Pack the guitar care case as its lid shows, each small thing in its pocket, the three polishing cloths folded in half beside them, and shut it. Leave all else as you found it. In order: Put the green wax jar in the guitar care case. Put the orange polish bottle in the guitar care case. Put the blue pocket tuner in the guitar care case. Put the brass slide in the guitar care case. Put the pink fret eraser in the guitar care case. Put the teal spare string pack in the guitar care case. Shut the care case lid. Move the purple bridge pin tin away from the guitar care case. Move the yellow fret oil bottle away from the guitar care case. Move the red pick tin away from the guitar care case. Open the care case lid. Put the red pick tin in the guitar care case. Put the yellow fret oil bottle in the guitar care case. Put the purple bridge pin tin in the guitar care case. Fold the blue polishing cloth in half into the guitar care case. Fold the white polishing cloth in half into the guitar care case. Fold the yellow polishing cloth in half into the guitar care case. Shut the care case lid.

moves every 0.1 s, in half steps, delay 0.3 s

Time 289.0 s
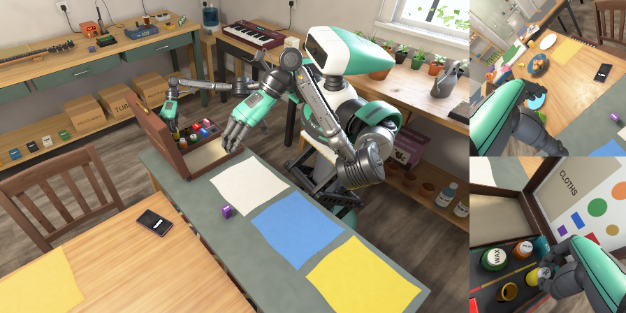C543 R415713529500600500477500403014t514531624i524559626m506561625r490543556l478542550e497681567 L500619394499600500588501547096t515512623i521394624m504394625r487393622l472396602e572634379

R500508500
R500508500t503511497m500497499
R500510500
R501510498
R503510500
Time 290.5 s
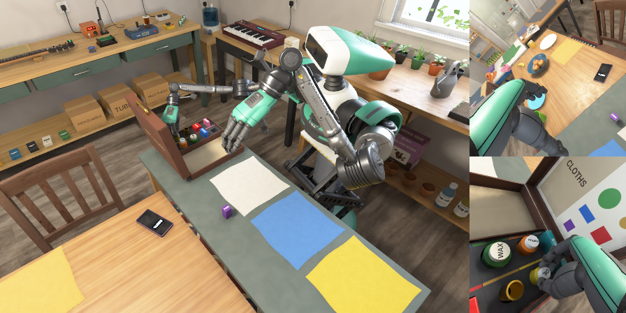C543 R415720529500600500477500403014t515531625i524559626m506560625r490543556l478542550e498683567 L501619394499600500588501547096t515512623i521394624m504394625r487393622l472396602e572634379

Rt500499500i500501500m500501500
Rt500499500i500502500m500502500
Rt500498500i500503500m500503500
Rt500498500i500503500m500503500
Rt501495500i500508500m500506500r500498503l500499503
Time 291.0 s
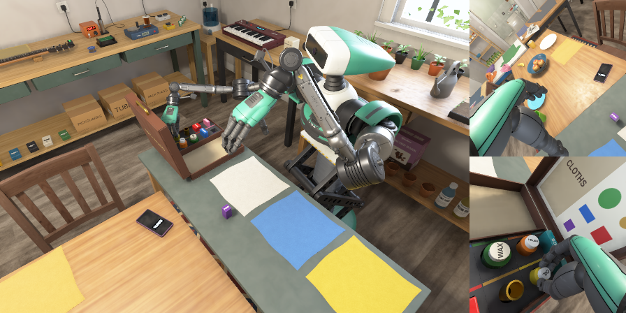C543 R415720529500600500477500403017t515529625i524560626m506561625r490543556l478542550e498683567 L501619394499600500588501547096t515512623i521394624m504394625r487393622l472396602e572634379

Rt501497499i499506499m500504500r500497504
Rt500500499r500498507l501498506
Rl500499503
Rt500501500r500500504
Rr500500502l500500502
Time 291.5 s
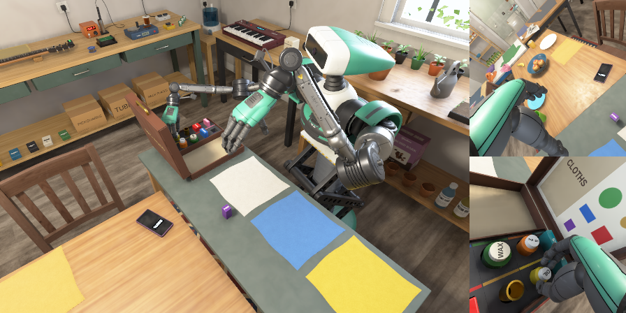C543 R415720529500600500477500403027t515525624i524568625m506567625r490540560l478540554e498683566 L501619394499600500588501547096t515512623i521394624m504394625r487393622l472396602e572634379

Ri500499500r500500502
Rr500500502
Rl500500502
R502494501
R502486501l501500501
R501474498
R503458497
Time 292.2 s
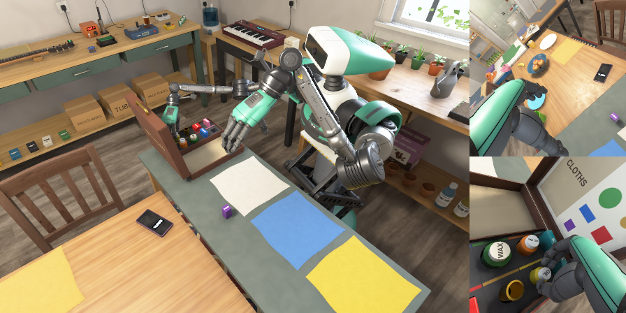C543 R415720529500600500477500403026t515526624i523567625m506567625r490540566l478539559e498683567 L500619394499600500588501547096t515512623i521394624m504394625r487393622l472396602e572634379

R510446490500502500500
R518438481500504500500
R529446467500506500500e509494520
R542462451498510499500
R554480439498512499500t500494500i500507500m500506500
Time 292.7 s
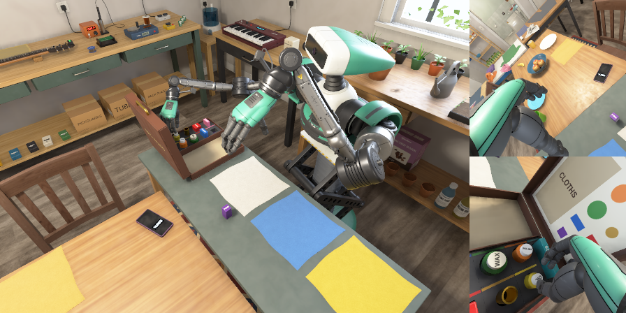C543 R417709527500600500476500403026t515526624i523567625m506567625r490540566l479540559e498680568 L500619394499600500588501547096t515512623i521394624m504394625r487393622l472396602e572634379

R559490430500512500500t500491500i500509500m500509500
R562494426500512500500
R562494426498514499500t500496500
R563494425498514499500
R563494425498514499500
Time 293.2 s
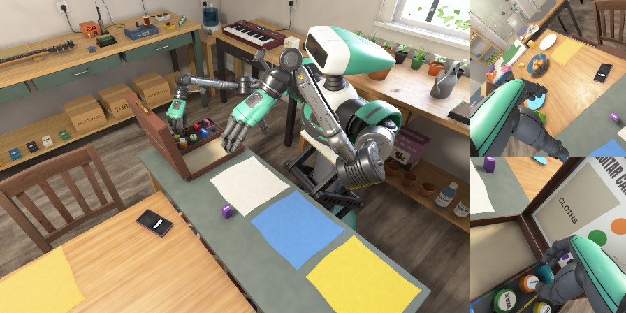C543 R431703510499600500466500406041t515519624i523575625m506575625r490540566l479540559e503684574 L500619394499600500588501547096t515512623i521394624m504394625r487393622l472396602e572634379

R563496425498514499500
R563496425498514499500
R564496423500514500500
R563494425500514500500
R561494424498514499500
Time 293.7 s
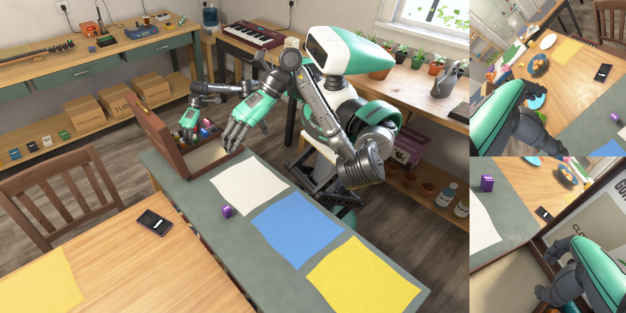C543 R448702490500600500454500411044t515517624i523576625m506576625r490540566l479540559e504688572 L500619394499600500588501547096t515512623i521394624m504394625r487393622l472396602e572634379

R560496422498514499500
R554496420500514500500
R549498416500514500500
R543502414500514500500
R536504411498514499500
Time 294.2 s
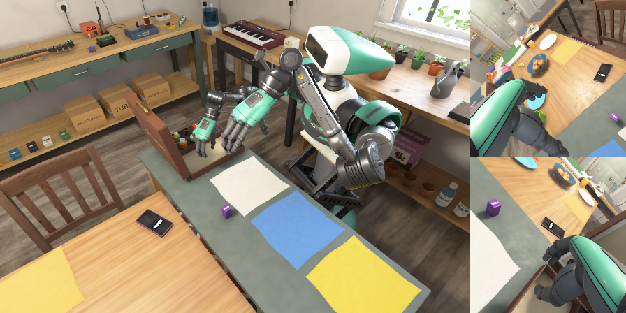C543 R464701469500600500443500418044t515517624i523576625m506576625r490540566l479540559e500692560 L500619394499600500588501547096t515512623i521394624m504394625r487393622l472396602e572634379

R531506407497516500500
R528506404499516502500
R527506406500516500500
R527508406500514500500
R526514410499514502500
